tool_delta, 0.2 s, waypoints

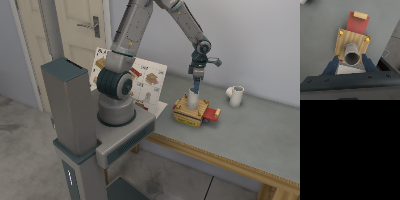R 241 759 1144, 0 100 0, -12 0 -99, 64. Base. Camera 944, 1 59 80, 100 -2 0

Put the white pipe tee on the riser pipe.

R531478475500500502501 B500500500
